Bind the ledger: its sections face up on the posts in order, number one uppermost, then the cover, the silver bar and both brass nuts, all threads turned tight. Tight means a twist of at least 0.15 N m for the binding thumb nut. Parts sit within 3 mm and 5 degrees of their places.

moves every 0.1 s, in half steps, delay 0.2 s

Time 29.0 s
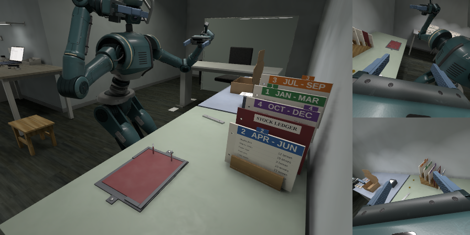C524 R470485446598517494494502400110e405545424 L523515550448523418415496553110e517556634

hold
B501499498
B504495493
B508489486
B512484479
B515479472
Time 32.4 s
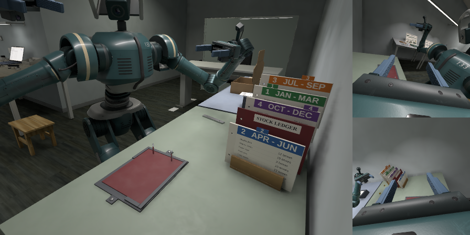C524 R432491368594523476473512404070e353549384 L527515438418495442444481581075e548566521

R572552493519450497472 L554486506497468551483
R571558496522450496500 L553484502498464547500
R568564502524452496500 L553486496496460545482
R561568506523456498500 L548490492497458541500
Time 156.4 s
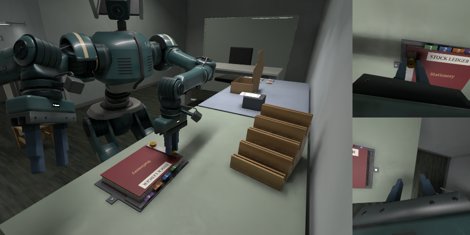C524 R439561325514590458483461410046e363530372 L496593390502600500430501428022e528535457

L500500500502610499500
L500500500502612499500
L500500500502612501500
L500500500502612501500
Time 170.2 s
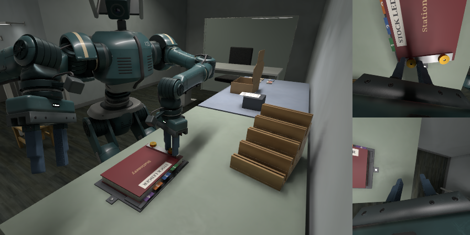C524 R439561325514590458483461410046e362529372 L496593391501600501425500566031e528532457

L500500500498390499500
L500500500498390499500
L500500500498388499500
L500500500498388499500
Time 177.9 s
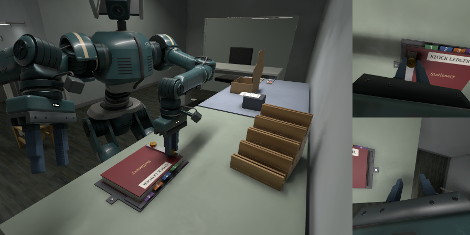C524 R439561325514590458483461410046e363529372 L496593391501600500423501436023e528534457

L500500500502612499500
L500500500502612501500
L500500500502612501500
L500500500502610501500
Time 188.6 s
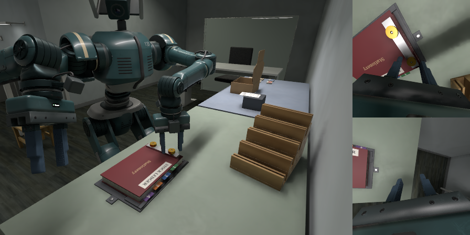C524 R439561325514590458483461410046e362529372 L496591390502600500597499525046e529528457

L493436527496500501500
L493444535488500499500
L490454545480500499500
L487460548473500499500
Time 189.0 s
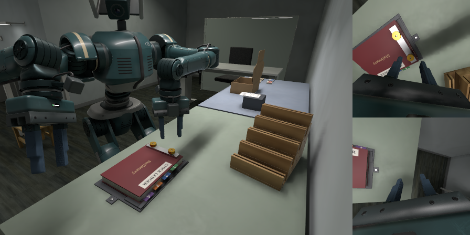C524 R439561325514590458483461410046e362529372 L494577395501600496597500525046e534520461

L486464550471500500500
L487468548471502500500
L488470544473502499500
L491478535480500499500
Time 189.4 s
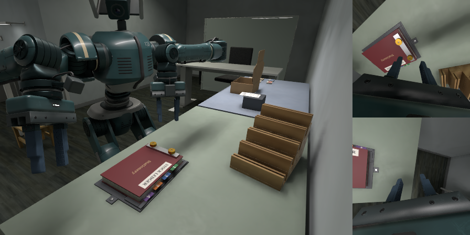C524 R439561325514590458483461410046e362529372 L492569404502598479597503525046e542516470

L494486523487500501500
L497492512
L499498502498500499500
hold
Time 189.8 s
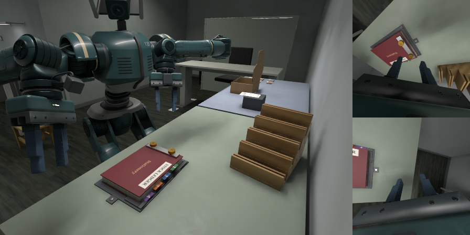C524 R439561325514590458483461410046e362529372 L490564412503593463597507524046e548514478

hold
hold
hold
hold
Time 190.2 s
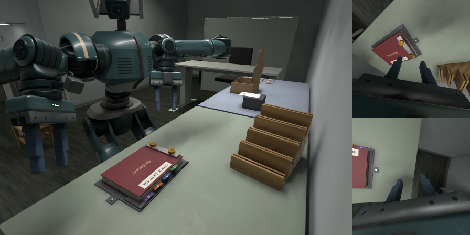C524 R439561325514590458483461410046e362529372 L490563412503592462597507524046e548514478

hold
hold
hold
hold
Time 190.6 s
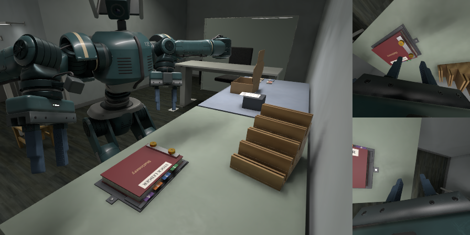C524 R439561325514590458483461410046e362529372 L490564412503593462597507524046e548514478

hold
hold
hold
hold
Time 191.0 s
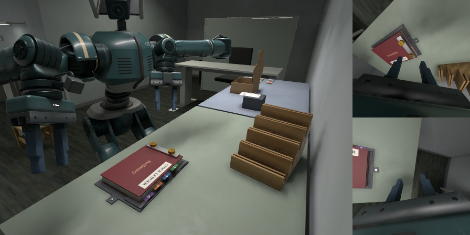C524 R439561325514590458483461410046e362529372 L490564412503593462597507524046e548514478

done
